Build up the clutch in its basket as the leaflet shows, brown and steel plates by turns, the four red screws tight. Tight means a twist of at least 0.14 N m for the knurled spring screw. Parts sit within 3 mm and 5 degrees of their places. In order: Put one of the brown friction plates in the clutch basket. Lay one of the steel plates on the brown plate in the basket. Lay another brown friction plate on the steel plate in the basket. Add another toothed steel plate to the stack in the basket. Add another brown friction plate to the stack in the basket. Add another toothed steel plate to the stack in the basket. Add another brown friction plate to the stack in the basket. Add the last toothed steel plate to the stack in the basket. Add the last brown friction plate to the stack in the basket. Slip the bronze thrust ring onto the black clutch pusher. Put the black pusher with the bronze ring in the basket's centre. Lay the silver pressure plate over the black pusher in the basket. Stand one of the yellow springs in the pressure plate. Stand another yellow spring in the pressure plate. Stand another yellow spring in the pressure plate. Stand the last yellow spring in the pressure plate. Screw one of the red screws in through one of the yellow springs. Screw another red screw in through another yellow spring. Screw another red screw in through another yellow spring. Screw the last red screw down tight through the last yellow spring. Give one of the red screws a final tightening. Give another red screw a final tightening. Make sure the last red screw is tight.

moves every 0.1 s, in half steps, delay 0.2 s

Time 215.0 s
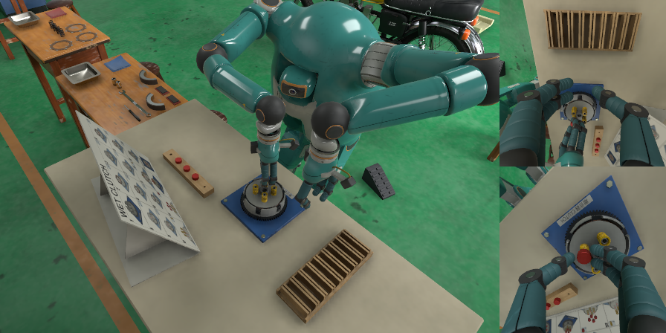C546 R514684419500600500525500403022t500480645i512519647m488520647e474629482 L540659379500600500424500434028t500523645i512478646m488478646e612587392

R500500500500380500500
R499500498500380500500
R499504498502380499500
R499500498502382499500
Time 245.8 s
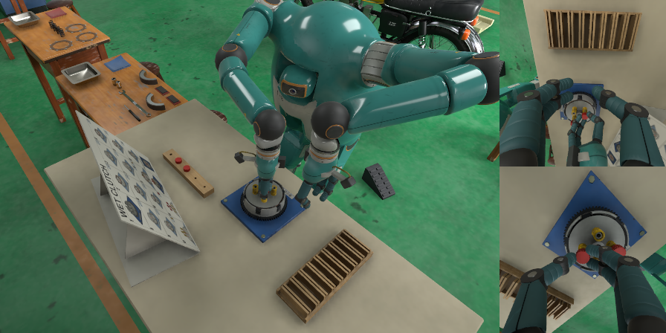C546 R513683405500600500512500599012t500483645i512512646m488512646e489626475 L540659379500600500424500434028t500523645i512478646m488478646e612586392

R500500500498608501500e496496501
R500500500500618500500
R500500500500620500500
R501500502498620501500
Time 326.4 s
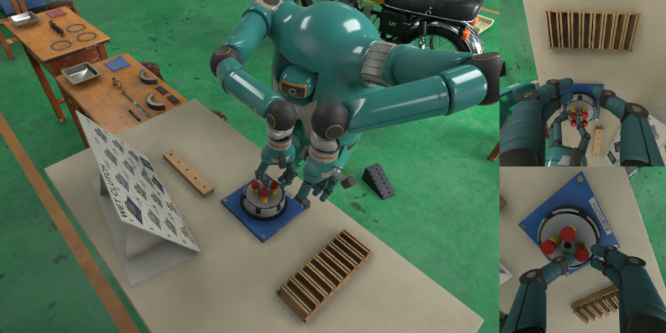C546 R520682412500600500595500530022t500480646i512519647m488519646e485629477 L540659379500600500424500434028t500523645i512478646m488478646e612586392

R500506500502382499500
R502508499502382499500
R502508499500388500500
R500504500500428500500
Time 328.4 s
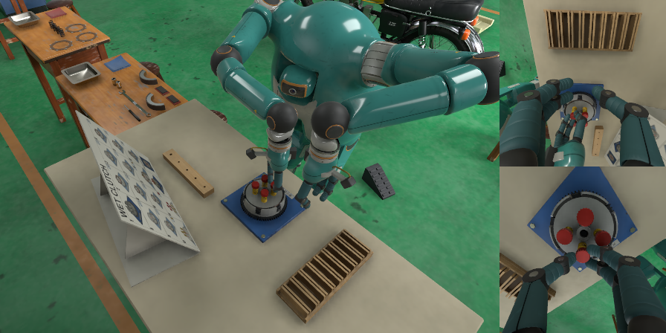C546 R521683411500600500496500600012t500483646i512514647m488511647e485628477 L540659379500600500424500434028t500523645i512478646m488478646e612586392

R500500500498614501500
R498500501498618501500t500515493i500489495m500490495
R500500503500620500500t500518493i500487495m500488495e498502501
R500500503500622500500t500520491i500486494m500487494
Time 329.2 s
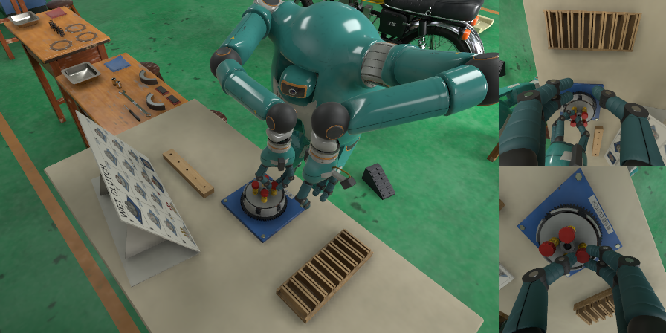C546 R520683411500600499600500505010t500484645i512513646m488509646e485629477 L540659379500600501424500434028t500523645i512478646m488478646e612586392

R505498506500618500500
R506500505500620500500
R508500504500620500500e503504500
R508498504499620498500
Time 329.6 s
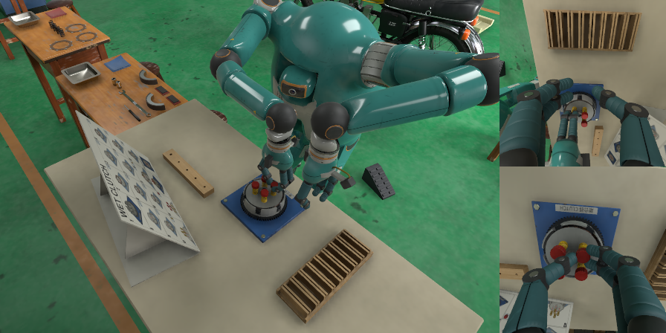C546 R520683411500600500567500426010t500484645i512513646m488509646e485631477 L540659379500600501424500434028t500523645i512478646m488478646e612586392

R508498504499618498500
R508498501500618500500
R510498500500618500500
R510498500499620498500e504506499
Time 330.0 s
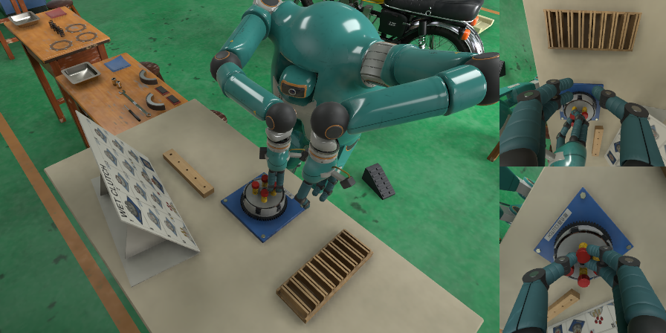C546 R520683412500600500485500401010t500484645i512513646m488510646e485632477 L540659379500600500424500434028t500523645i512478646m488478646e612586392

R509498498499620498500e504504499
R508498497499618498500e506506498
R508498497500618500500e507508500
R508498497498620501500e507510500
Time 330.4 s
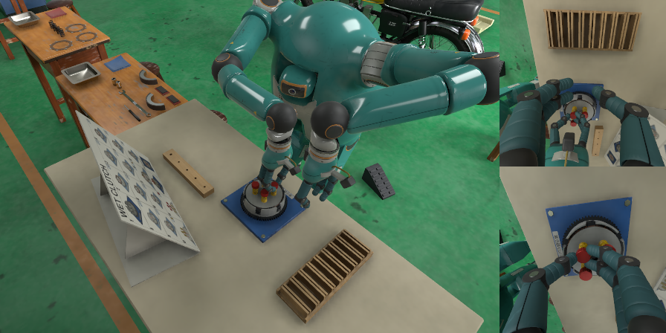C546 R520683412500600500414500449010t500484645i512513646m488510646e486634477 L540659379500600500424500434028t500523645i512478646m488478646e612586392

R505498496498620501500e507512500
R505498496499612498500
R503498498499570498500
R503498498500526500500
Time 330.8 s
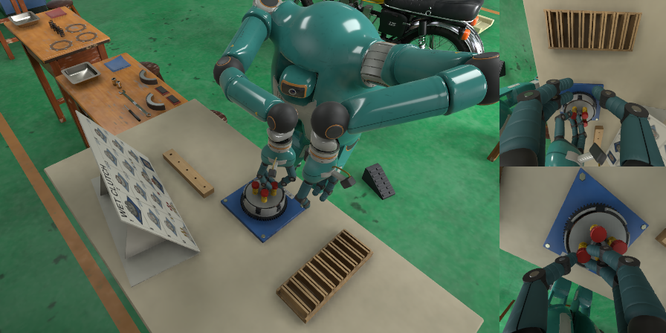C546 R520684412500600500406500533010t500485645i512513646m488510646e487636477 L540659379500600500424500434028t500523645i512478646m488478646e612586392

Ri500483493
hold
Rt500514494i500487495m500489496
R503494498t500505498i500496498m500496498
R503492498t500499500i500501500m500501500
R503490498t500498500i500502500m500502500
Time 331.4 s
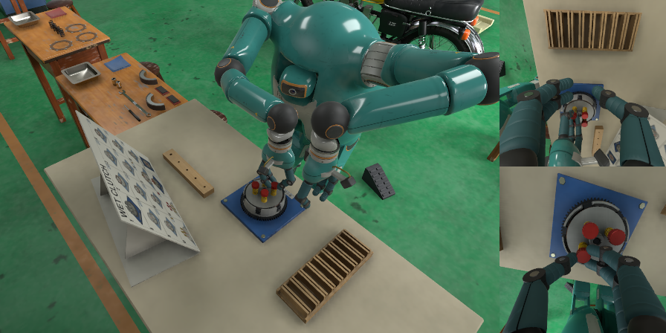C546 R520684412500600501415499553010t500485645i512513647m488510646e487638477 L540659379500600500424500434028t500523645i512478646m488478646e612586392

R502488499499490498500t500497500i500502500m500502500
R502492499499450498500t500496500i500503499m500503499
R502498499500406500500t500498500
R500500500500386500500e494484499
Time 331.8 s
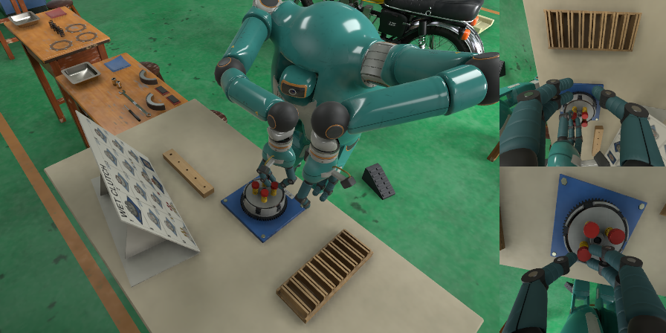C546 R521682412500600500414500550015t500483645i512517647m488514647e487637477 L540659379500600500424500434028t500523645i512478646m488478646e612586392

R498502501500382500500i500501500
R498500501500380500500
R500500500502380499500
R500500500502380499500
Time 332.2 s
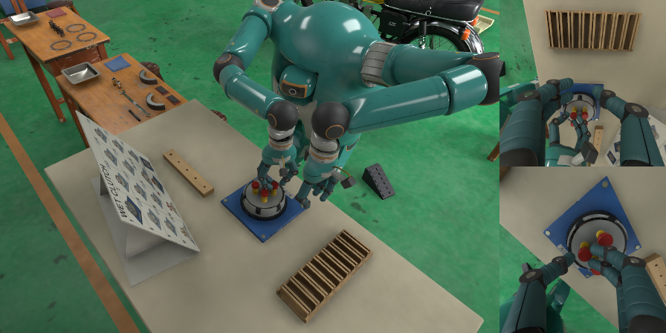C546 R521682412500600500403500477020t500480645i512519646m488515646e486634477 L540659379500600500424500434028t500523645i512478646m488478646e612586392

R501502502500380500500e493486500
R498500501500380500500
R498498501502380499500
R498500501502380499500m500499500
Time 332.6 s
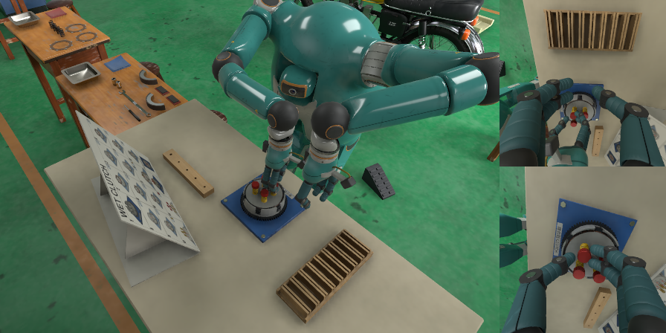C546 R521682412500600500457500410020t500480645i512519646m488516646e486632477 L540659379500600500424500434028t500523645i512478646m488478646e612586392

R500500500502380499500m500502500
R499500498500380500500m500503500
R499500498500380500500
R497500500500380500500t500499500e496488501
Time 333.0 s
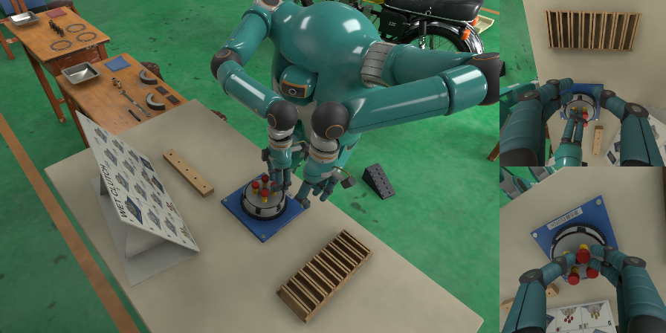C546 R521682412500600500542500409020t500480645i512519646m488516646e485631477 L540659379500600500424500434028t500523645i512478646m488478646e612587392

R498500501502382499500
R500500500502382499500
R502500499502380499500
R502500499500380500500
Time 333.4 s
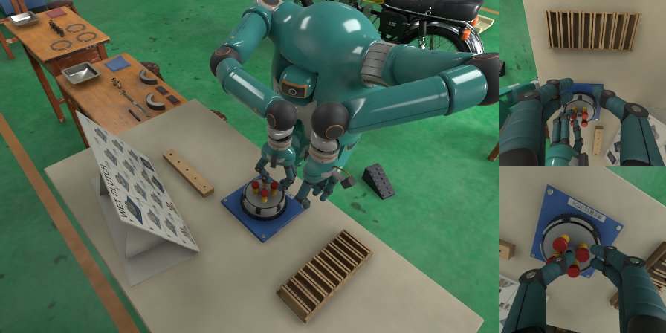C546 R520682412500600500597500475022t500480645i512519646m488519646e484629477 L540659379500600500424500434028t500523645i512478646m488478646e612587392

R500500500500380500500
R499502498500380500500e498490501
R499504498500380500500
R502506499500380500500
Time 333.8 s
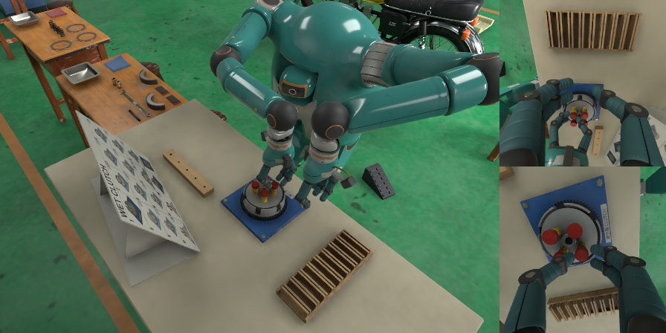C546 R520682412500600500581500559022t500479645i512519646m488519646e485629477 L540659379500600500424500434028t500523645i512478646m488478646e612587392

R502510499502388499500
R500506500502428499500
hold
hold
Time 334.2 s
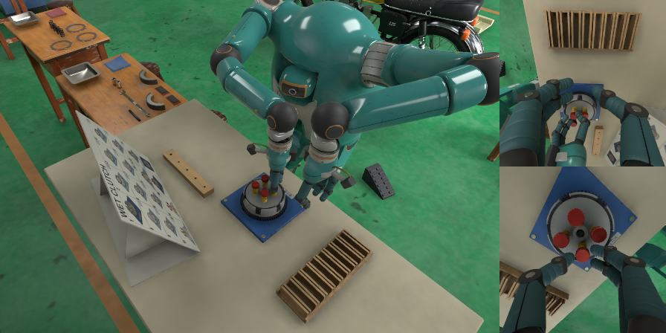C546 R521683411500600500508500600022t500479645i512519646m488519646e485628477 L540659379500600500424500434028t500523645i512478646m488478646e612586392

hold
Rt500504500i500496500m500496500
hold
Rt500504500i500496500
Rt500499500i500496500m500496500
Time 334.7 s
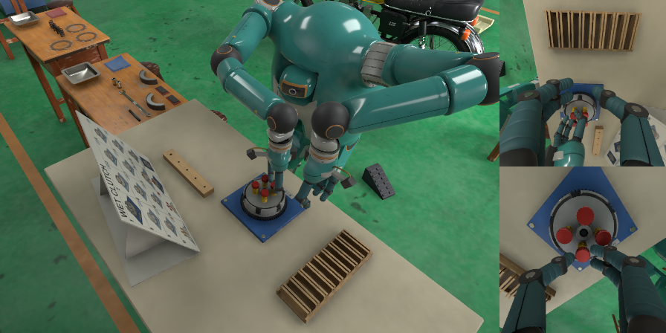C546 R521683411500600500496500600021t500480645i512518646m488518646e485628477 L540659379500600500424500434028t500523645i512478646m488478646e612586392

Rt500499500i500496500
Ri500501500m500496501
Ri500501500m500496501
Rm500496500
Rt500503499i500498500m500498499
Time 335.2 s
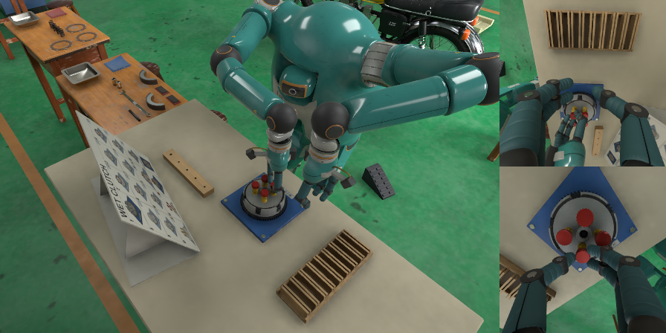C546 R520683411500600500496500600015t500481646i512514647m488513646e485628477 L540659379500600500424500434028t500523645i512478646m488478646e612586392

Rt500509497i500493498m500494497
Rt500510496i500492497m500493496
Rt500511496i500491497m500491496
R500500500500526500500t500513495i500490496m500490496
R500500500498572501500t500513495m500490496
R500500500498606501500t500514495i500490496e498498501
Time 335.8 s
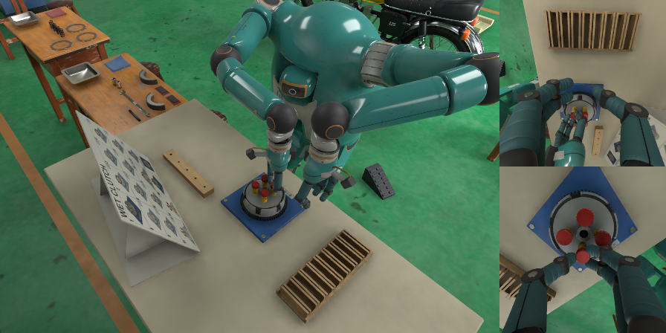C546 R520683411500600500496500600012t500483645i512513646m488511646e485628477 L540659379500600500424500434028t500523645i512478646m488478646e612586392

R500500500500618500500t500515494i500489496m500489496
R500500503500620500500t500517493i500487495m500487495
R500500503500620500500t500519492i500486494m500486494
R500500503500620500500t500520491i500485494e498502501
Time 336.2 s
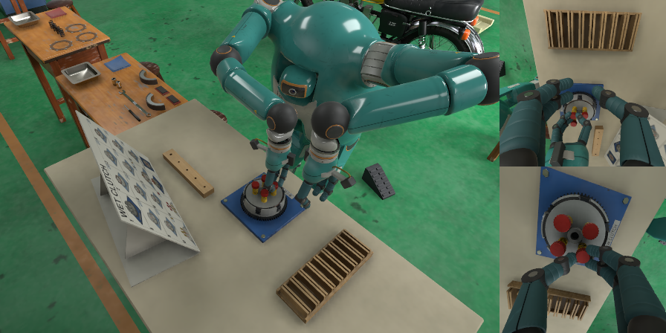C546 R520683411500600500560500580011t500483645i512513646m488510646e485628477 L540659379500600500424500434028t500523645i512478646m488478646e612586392

R502498503500620500500i500486494m500486493
R502498503500620500500
R504500505500620500500
R504498505500620500500
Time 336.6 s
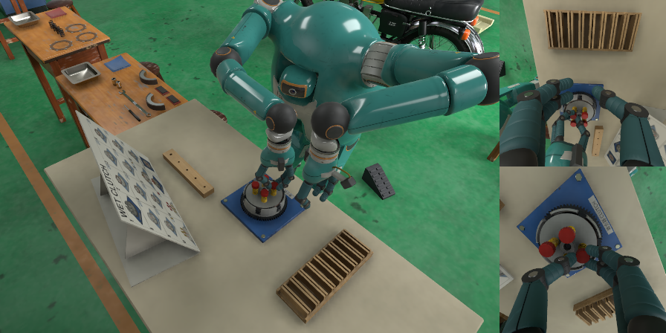C546 R520683411500600500600500505010t500484645i512512646m488510646e485629477 L540659379500600500424500434028t500523645i512478646m488478646e612586392

R505498504500618500500e500502500
R505498504500618500500
R505498504500620500500
R507498502500620500500
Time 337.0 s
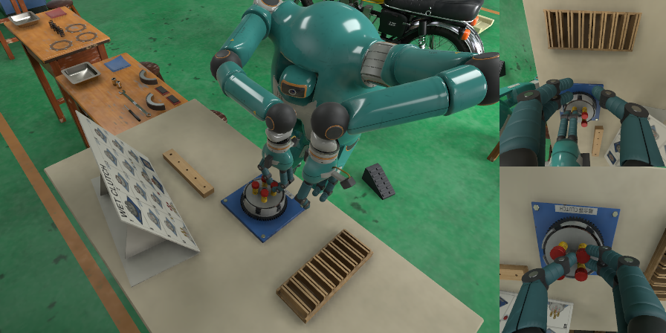C546 R520684411500600500567500426010t500484645i512512646m488510646e485631477 L540659379500600501424500434028t500523645i512478646m488478646e611586392

R507498502500620500500
R508498501500620500500e504504499
R508498501500618500500
R507498500499618498500
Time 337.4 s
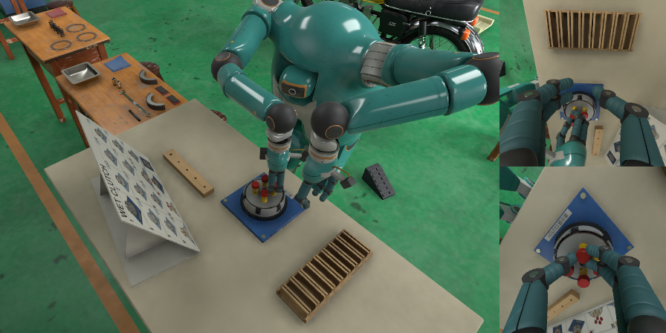C546 R520684412500600500485500401010t500484645i512512646m488510646e485633477 L540659379500600500424500434028t500523645i512478646m488478646e612586392

R507498500497620500500
R506498498498620501500e506506498
R506498498500618500500
R506498498500618500500
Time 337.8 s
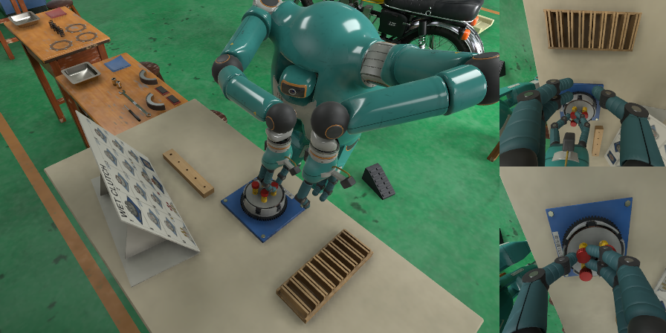C546 R520684412500600500414500449010t500484645i512513646m488510646e486635477 L540659379500600500424500434028t500523645i512478646m488478646e612586392

R505498496499620498500i500484493
R503498498499594498500
R503498498498546501500
hold
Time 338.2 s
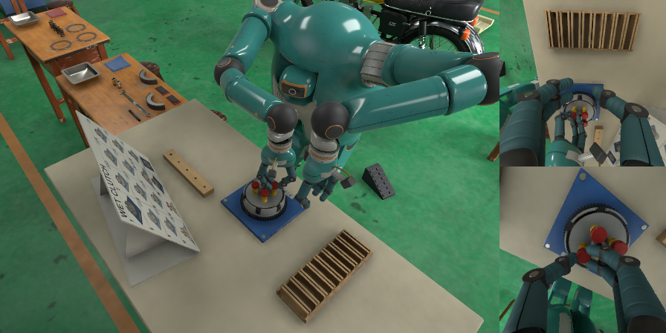C546 R520684412500600500406500534010t500485645i512513646m488511646e487638477 L540659379500600500424500434028t500523645i512478646m488478646e612586392

R503498498500500500500
hold
hold
R503494498t500509496i500492497m500492497
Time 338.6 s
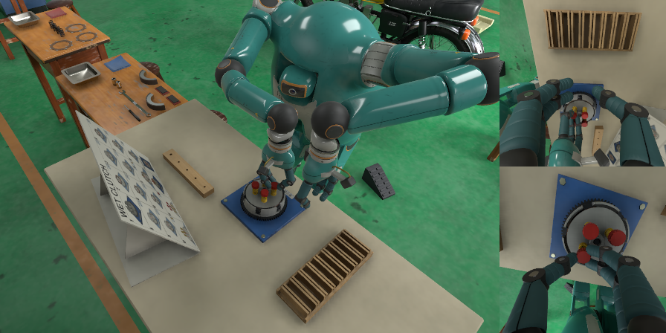C546 R520684412500600500415500552010t500485645i512513646m488511646e488639477 L540659379500600500424500434028t500523645i512478646m488478646e612586392

R503490498t500501500i500499500m500499500
R503488498t500498500i500501500m500501500
R502486499499492498500t500497500i500502500m500502500e497486500
R503490500499450498500t500496500i500503499m500502499e494484499
R501498502500406500500t500498500i500502499m500502499e494486499
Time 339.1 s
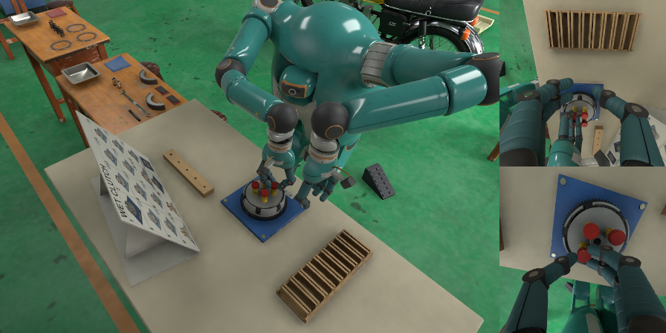C546 R521683411500600500415500552013t500484645i512515647m488513647e488638477 L540659379500600500424500434028t500523645i512478646m488478646e612586392

R500502500500384500500t500499500i500503500m500505500
R500500500500380500500
R498500501500380500500m500504500
R498500501502378499500t500499500m500502500
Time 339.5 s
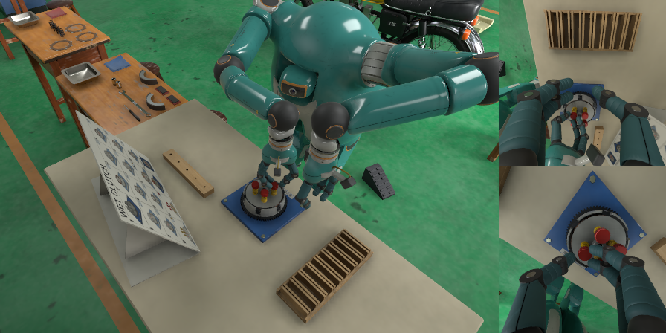C546 R521682411500600500400500498019t500481645i512518646m488516646e487635477 L540659379500600501424500434028t500523645i512478646m488478646e612586392

R500500500502378499500i500501500e494484499
R500500500500380500500
R498500501500380500500
R498498501500380500500
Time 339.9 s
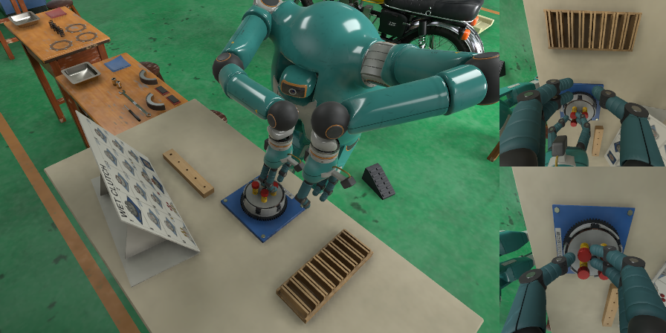C546 R521682412500600500439500421021t500480645i512519646m488519647e486633477 L540659379500600500424500434028t500523645i512478646m488478646e612586392

R498500501502380499500
R498500501502378499500
R499500498500378500500e498488501
R499500498500380500500
